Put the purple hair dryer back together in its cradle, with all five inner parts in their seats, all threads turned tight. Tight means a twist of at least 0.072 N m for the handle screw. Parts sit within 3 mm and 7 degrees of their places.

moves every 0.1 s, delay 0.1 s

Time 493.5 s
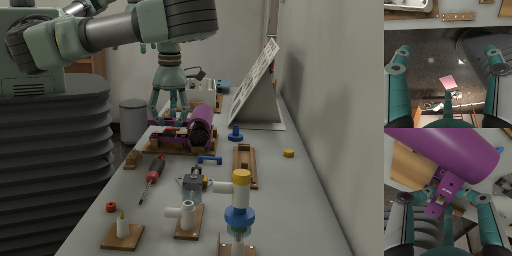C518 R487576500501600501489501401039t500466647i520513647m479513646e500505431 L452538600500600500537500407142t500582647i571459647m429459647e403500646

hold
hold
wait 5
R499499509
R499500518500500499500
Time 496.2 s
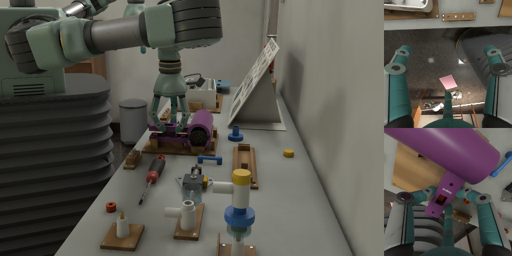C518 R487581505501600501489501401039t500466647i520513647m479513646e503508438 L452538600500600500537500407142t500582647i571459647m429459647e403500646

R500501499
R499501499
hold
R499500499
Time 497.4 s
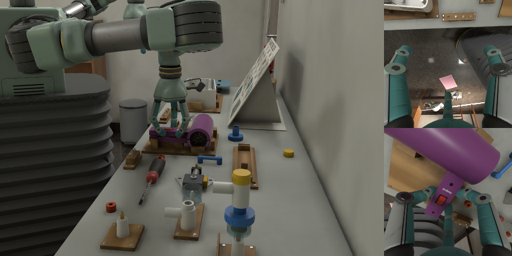C518 R488585505501600501489501401039t500466647i520513647m479513646e503511438 L452538600500600500537500407142t500582647i571459647m429459647e403500646

hold
R499499499t500495500i508504500m492504500
Rt500492500i506504499m494504499
Rt500489499i506503498m495503498
Rt500494499i507504499m493504499
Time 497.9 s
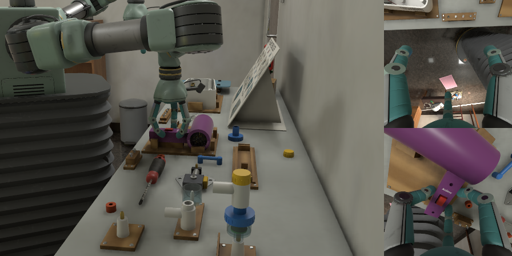C518 R488585505501600501489501401047t500463647i524515646m476515646e503511438 L452538600500600500537500407142t500582647i571459647m429459647e403500646

Rt500501500i508504501m492504501
Rt500505501i506502502m494502502
Rt500505501
Rt500503500
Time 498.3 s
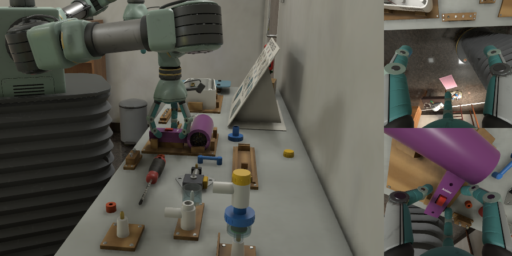C518 R488585505501600501489501401061t500459647i532519646m468519646e503511438 L452538600500600500537500407142t500582647i571459647m429459647e403500646

hold
hold
R499498499 L499497499
R499493499e500493502 L499492499e501494500
R499485499e500485502 L499485499e501486500
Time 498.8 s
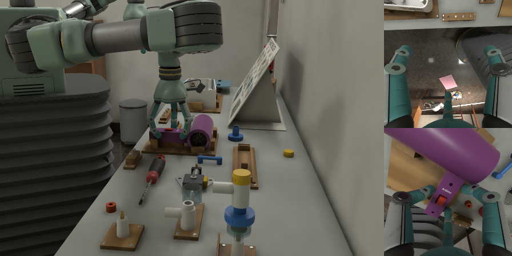C518 R488585505501600501489501401060t500462647i533519647m467519646e503511438 L452538600500600500537500407142t500582647i571459647m429459647e403500646

R499476500e500477502 L499476499e501478500
R499469500e500473501 L499470499e501473499
R499469499e500472501 L499468499e501472499
R499469499e500472501 L499469499e502472499
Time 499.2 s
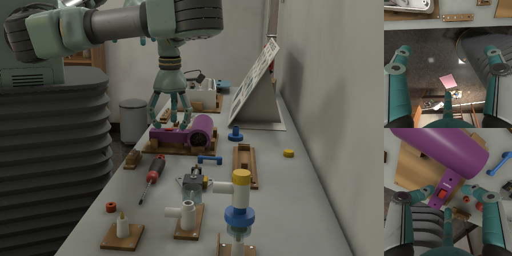C518 R488577505502600501489501401060t500462647i533519647m467519646e503504438 L452530600500600500537500407142t500582647i571459647m429459647e403493646

R499470499e500473501 L499470499e502472499
R499471499e500474501 L499471499e501473500
R499473499e501475501 L499473499e501474500
R499472499e501473501 L499471499e501473500
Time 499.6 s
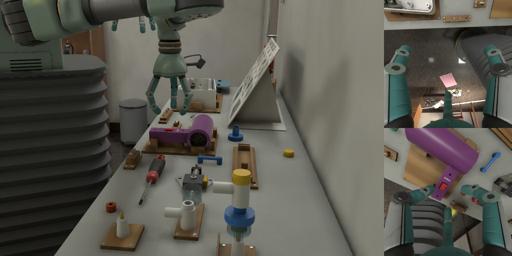C518 R488567505501600501489501401060t500462647i533519647m467519646e503494438 L452520600500600500537500407142t500582647i571459647m429459647e403483646

R499471500e501472502 L499471500e501472500
R499471500e501472502 L499470500e501472500
R499473499e501473502 L499473499e501473500
R499478499e501477502 L499478499e502477501
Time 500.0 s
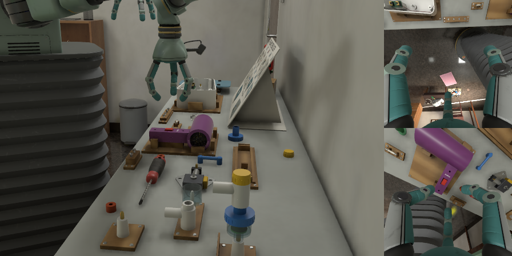C518 R488558505501600501489501401060t500462647i533519647m467519646e503485438 L452511600500600500537500407142t500582647i571459647m429459647e403474646

R499485499 L499485499
hold
hold
hold
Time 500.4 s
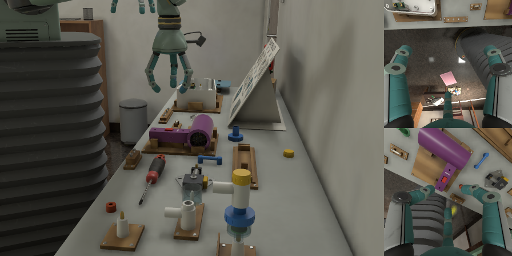C518 R487553505501600501489501401060t500462647i533519647m467519646e503479438 L452506600500600500537500407142t500582647i571459647m429459647e403467646

hold
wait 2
B500501498
B500504492
B499509483
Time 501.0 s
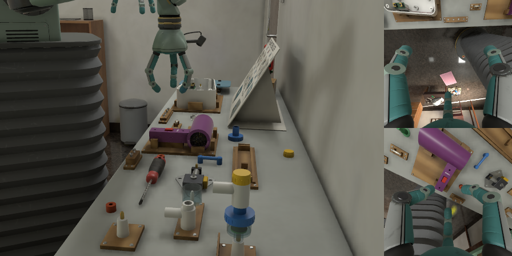C518 R487553505501600501489501401060t500462647i533519647m467519646e503479438 L452506600500600500537500407142t500582647i571459647m429459647e403468646

B499515474
B499520466
R498498502 B499525458
B498529450
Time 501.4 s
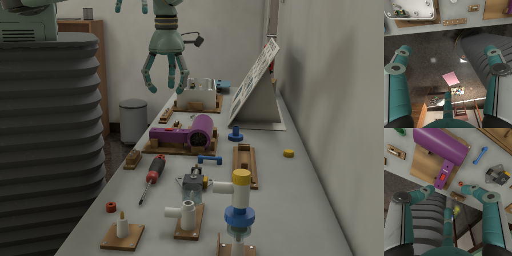C518 R485553502501600501482501402060t500462647i533519647m467519646e495479435 L456506600500600500531500405142t500582647i571459647m429459647e410468650

B498533442
B499536436
B499540430
B499542426
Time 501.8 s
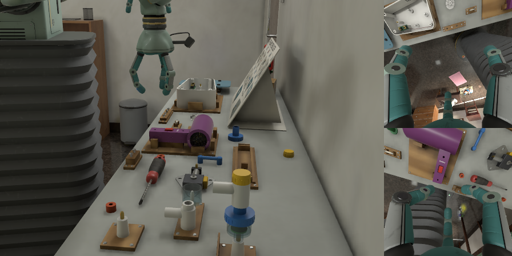C518 R477553499502600501467501406060t500462647i533519647m467519646e477479431 L465506600500600500515500401142t500582647i571459647m429459647e428468656

B499545421
B500547418
B499548416
B499548416
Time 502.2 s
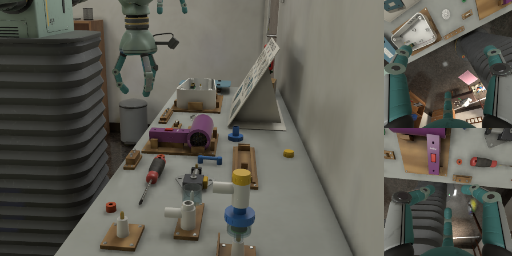C518 R466553496502600500446501416060t500462647i533519647m467519646e450479430 L477506597500600500492500400142t500582647i571459647m429459647e454468660

B499548415
B500548415
B500547417
B499546420
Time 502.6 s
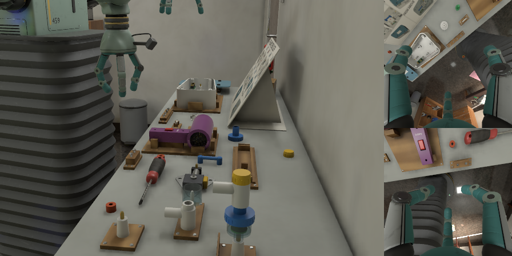C518 R454553496502600500427501432060t500462647i533519647m467519646e422479435 L489506591500600500467500405142t500582647i571459647m429459647e482468658

L499499500 B499543424
B499541429
B499538434
B499534440
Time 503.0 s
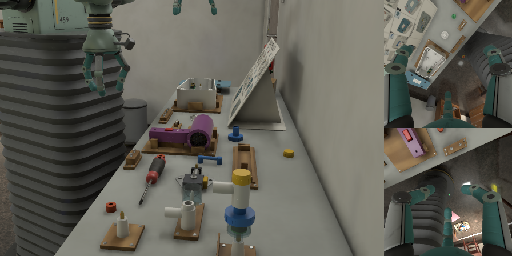C518 R443553499501600499414501450060t500462647i533519647m467519646e398479446 L499506584500600500447500415142t500582647i571459647m429459647e507468650

B499530447
B499526454
B499521462
B499516471
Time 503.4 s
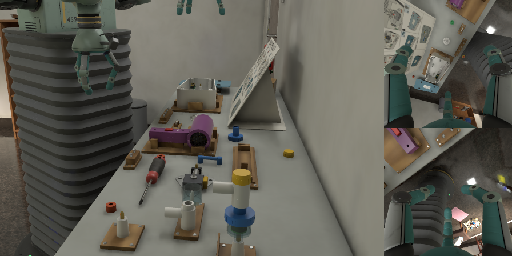C518 R436553502501600499407501464060t500462647i533519647m467519646e383479457 L505506577500600500434500425142t500582647i571459647m429459647e523468641

B499512480
B499507489
hold
hold
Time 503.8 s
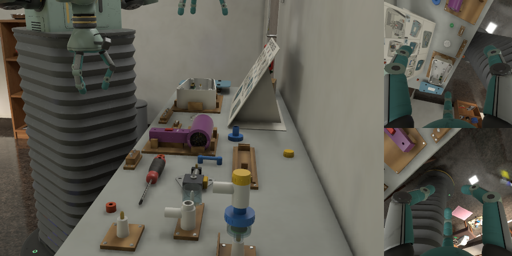C518 R433553503501600499404501471060t500462647i533519647m467519646e378479462 L507506574500600500429500429142t500582647i571459647m429459647e529467636

hold
hold
hold
hold
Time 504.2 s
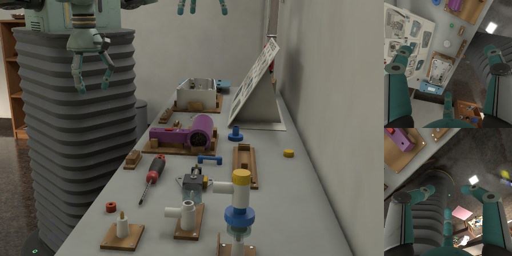C518 R433553503501600499404501470060t500462647i533519647m467519646e378479462 L506506573500600500429500429142t500582647i571459647m429459647e529468637

hold
hold
hold
R499485500
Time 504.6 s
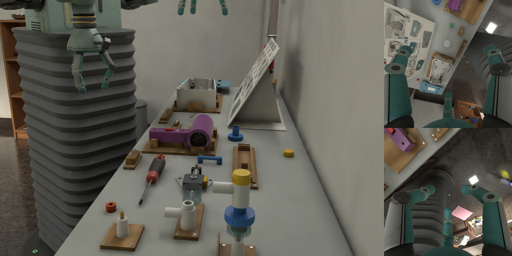C518 R433553503501600499404501470060t500462647i533519647m467519646e378479462 L507506574500600500429500429142t500582647i571459647m429459647e529468637

R499473500
R499472501
R501484500500501500500
R512504493500505500500
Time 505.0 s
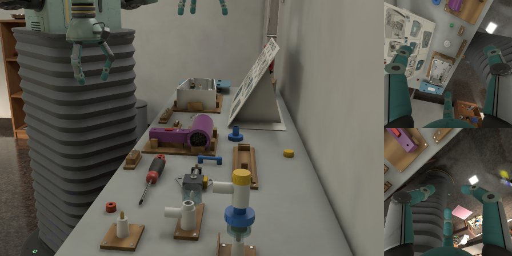C518 R433546503501600499404501471060t500462647i533519647m467519646e377475463 L507506573500600500429500429142t500582647i571459647m429459647e529468637

R526521484500510500500
R540535475501515501500
R548545470501518500500
R552558468500520500500
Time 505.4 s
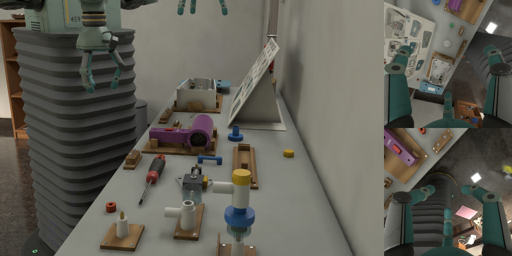C518 R443554497500600500402500482060t500462647i533519647m467519646e381478463 L507506573500600500429500429142t500582647i571459647m429459647e529468637

R551568468500520500500
R545565472500518500500
R537552477500515500500
R523531485499510499500
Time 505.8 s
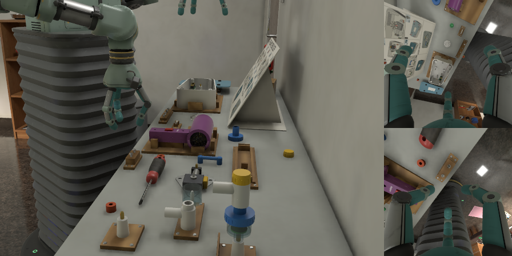C518 R460575487499600501400499505060t500462647i533519647m467519646e395493466 L507506573500600500429500429142t500582647i571459647m429459647e529467637

hold
hold
hold
R499499501
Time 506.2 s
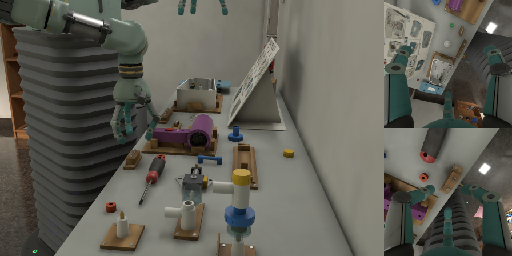C518 R464581484500600500401500511060t500462647i533519647m467519646e399499468 L507506574500600500429500429142t500582647i571459647m429459647e529467637

hold
Rt500498501i502501501m498501501
Rt500487503i511506502m489506503
Rt500471504i524514503m476513504
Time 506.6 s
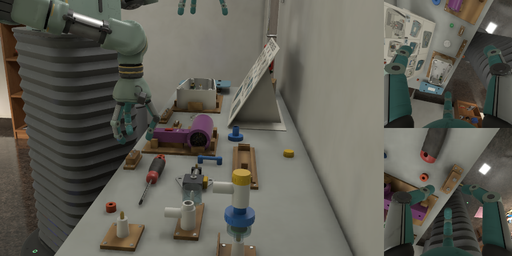C518 R464581484500600500401500511062t500461647i534520647m466520647e399499468 L507506573500600500429500429142t500582647i571459647m429459647e529467637

Rt500466501i533519500m471517501
Rt500470497i527515498m472516497
Rt500482496i517510496
Rt500491497
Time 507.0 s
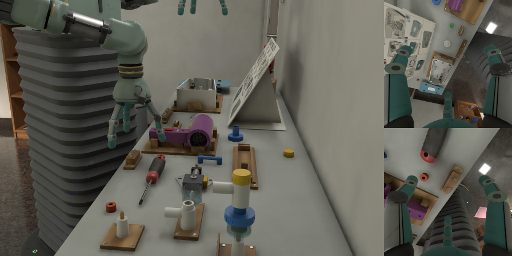C518 R464581484500600500401500511136t500424649i566538649m435537649e399499468 L507506574500600500429500429142t500582647i571459647m429459647e529468637

hold
hold
hold
Rt500503500i498499500m503499500
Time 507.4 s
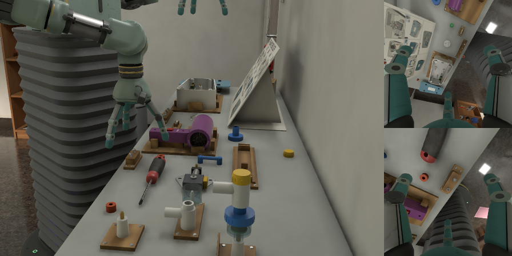C518 R464581484500600500401500511142t500418646i571541647m430540647e399499468 L507506573500600500429500429142t500582647i571459647m429459647e529467637

Rt500520506i486492505m514492505
Rt500520506
Rt500520505i486492504m514492504
Rt500521503i486492503m514492503
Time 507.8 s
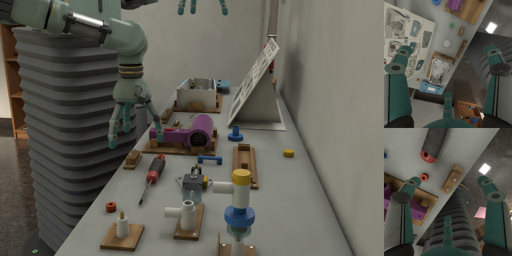C518 R464581484500600500401500511119t500436652i560535651m441534651e399499468 L507506573500600500429500429142t500582647i571459647m429459647e529467637

Rt500521502i486492502m514492502
Rt500521500i486492501m514492501
Rt500521498i486492500m514492500
Rt500516498i486492500m514492500
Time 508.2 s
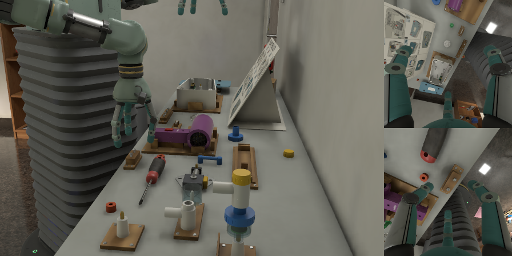C518 R464581484500600500401500511077t500461654i544525653m457525653e399499468 L507506573500600500429500429142t500582647i571459647m429459647e529467637

Rt500514497i486492499m514492499
Rt500510496i486492498m514492498
Rt500508496i486492497m514492497
Rt500506496i488493497m511494497
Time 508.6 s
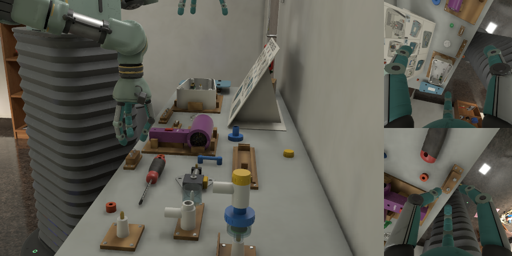C518 R464581484500600500401500511041t500478650i528516652m473516652e399499468 L507506573500600500429500429142t500582647i571459647m429459647e529467637

Ri491495497m508495497
Rt500486494i509505487m490506487
Rt500486490i509505483m491505483
Rt500488487i509505486
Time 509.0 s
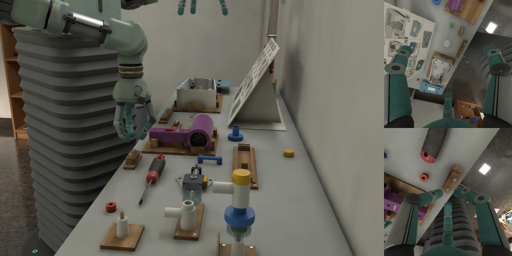C518 R464581484500600500401500511033t500476644i521512643m479512644e399499468 L507506573500600500429500429142t500582647i571459647m429459647e529467637

Rt500497490i500500493m500500493
Rt500503495i494496498m507496498
Ri489494499m511494499
Rt500504499i489494500m511494500
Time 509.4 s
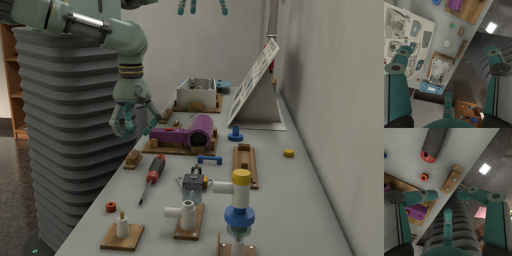C518 R464581484500600500401500511038t500471634i523513633m477513633e399499468 L507506573500600500429500429142t500582647i571459647m429459647e529467637

Rt500506499i495497500m505497500
Rt500509500i496497500m504497500
Rt500501499i498499498m502499498
Rt500504497i492495495m508495495
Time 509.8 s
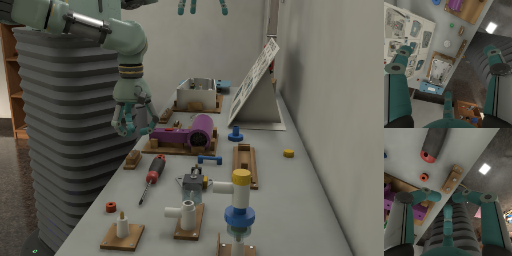C518 R464581484500600500401500511021t500479633i515508633m485508633e399499468 L507506573500600500429500429142t500582647i571459647m429459647e529467637

Rt500504500i499499500m501499500
hold
Rt500504502
Rt500502499i497499499m502499499
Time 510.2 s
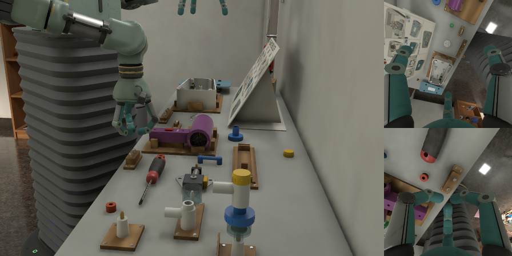C518 R464581484500600500401500511015t500483632i512507632m488507632e399499468 L507506573500600500429500429142t500582647i571459647m429459647e529467637

Rt500505496i491496494m508495494
R499504500t500501500i501501500m499501500
R499513500i503502502m497502502
R498522500500499500500
